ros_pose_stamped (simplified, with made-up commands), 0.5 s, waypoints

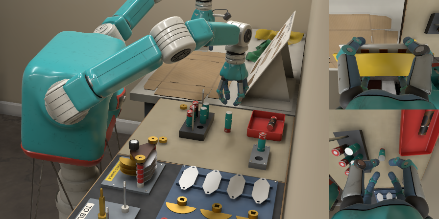R 508 5 919, 0 -1 -100, 47 -88 0, 33, tips 0 -23 123, 23 0 123, 0 23 123, -23 0 123. L 406 317 1002, 0 0 -100, 54 -84 0, 101, tips 0 59 124, 59 0 124, 0 -55 124, -55 0 124. Base. Camera 401 -1384 1536, -7 90 -43, 100 8 1
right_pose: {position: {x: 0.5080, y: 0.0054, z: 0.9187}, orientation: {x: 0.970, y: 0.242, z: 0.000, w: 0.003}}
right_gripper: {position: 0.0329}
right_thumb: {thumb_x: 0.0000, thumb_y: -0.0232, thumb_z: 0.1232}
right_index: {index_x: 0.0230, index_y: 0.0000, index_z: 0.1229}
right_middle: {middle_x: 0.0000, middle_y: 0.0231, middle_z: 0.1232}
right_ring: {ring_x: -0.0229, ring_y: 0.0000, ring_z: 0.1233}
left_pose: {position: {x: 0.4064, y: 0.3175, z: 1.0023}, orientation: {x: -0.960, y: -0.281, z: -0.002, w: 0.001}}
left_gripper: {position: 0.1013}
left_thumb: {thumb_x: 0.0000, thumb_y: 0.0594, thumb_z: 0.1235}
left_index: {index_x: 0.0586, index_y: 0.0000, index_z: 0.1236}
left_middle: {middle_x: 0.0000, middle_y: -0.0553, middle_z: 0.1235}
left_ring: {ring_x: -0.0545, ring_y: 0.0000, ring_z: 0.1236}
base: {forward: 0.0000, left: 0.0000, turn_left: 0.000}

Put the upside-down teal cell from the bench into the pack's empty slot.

right_pose: {position: {x: 0.5026, y: 0.0127, z: 0.8684}, orientation: {x: 0.970, y: 0.242, z: 0.000, w: 0.003}}
right_gripper: {position: 0.0232}
right_thumb: {thumb_x: 0.0000, thumb_y: -0.0182, thumb_z: 0.1232}
right_index: {index_x: 0.0180, index_y: 0.0000, index_z: 0.1230}
right_middle: {middle_x: 0.0000, middle_y: 0.0181, middle_z: 0.1232}
right_ring: {ring_x: -0.0163, ring_y: 0.0000, ring_z: 0.1234}
left_pose: {position: {x: 0.4064, y: 0.3174, z: 1.0029}, orientation: {x: -0.960, y: -0.281, z: -0.002, w: 0.001}}
left_gripper: {position: 0.0865}
left_thumb: {thumb_x: -0.0010, thumb_y: 0.0501, thumb_z: 0.1245}
left_index: {index_x: 0.0466, index_y: -0.0020, index_z: 0.1246}
left_middle: {middle_x: -0.0050, middle_y: -0.0403, middle_z: 0.1235}
left_ring: {ring_x: -0.0396, ring_y: -0.0020, ring_z: 0.1235}
base: {forward: -0.0001, left: 0.0000, turn_left: 0.000}
